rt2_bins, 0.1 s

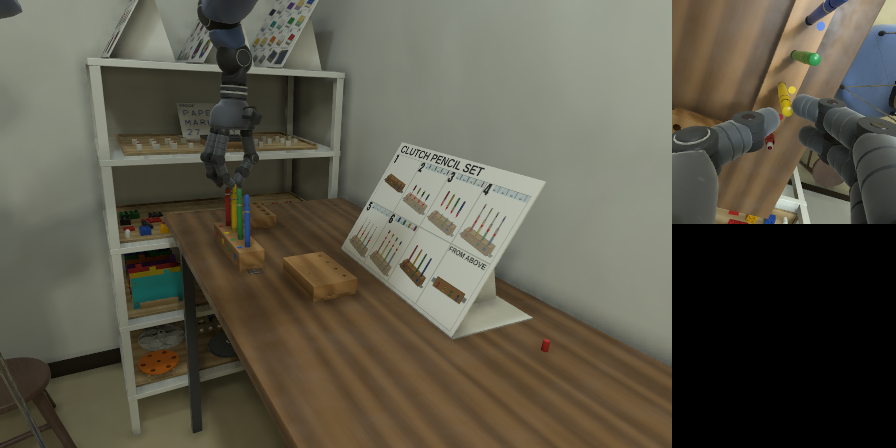R 642 73 172, -7 -6 -100, -98 -16 8, 14, tips 0 -16 177, 15 16 179, -15 25 178. Base. Camera 178 -846 412, 62 72 -32, 77 -64 5

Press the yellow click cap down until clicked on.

0 130 129 132 132 124 128 176 128 121 128 128 135 128 128 135 128 128 128 128
